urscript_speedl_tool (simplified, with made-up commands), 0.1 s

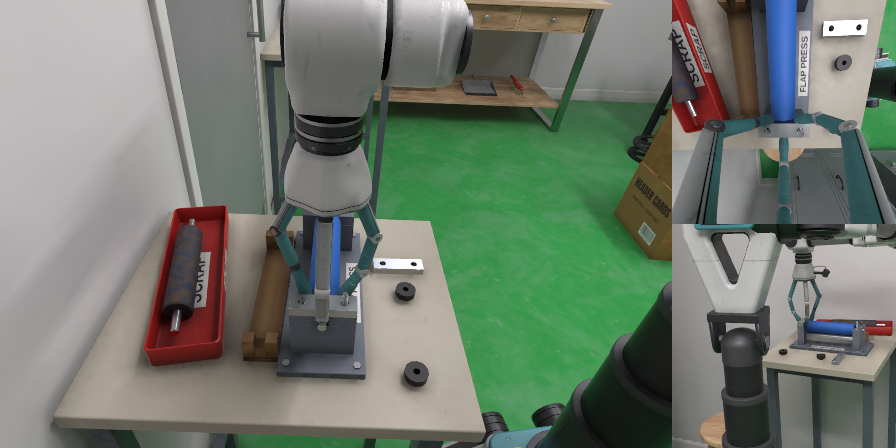R -1 372 345, 0 100 0, 85 0 -53, 34, tips 0 -25 200, 22 12 200, -18 10 201. Camera 468, 2 60 80, 100 -3 0

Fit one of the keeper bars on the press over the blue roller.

speedl(in_tool([0.000, -0.003, -0.003, 0.00, 0.00, 0.00]), a=5)
rq_move(201)
set_thumb([0.000, -0.012, 0.001])
set_index([0.007, 0.009, 0.000])
set_middle([-0.012, 0.005, -0.002])
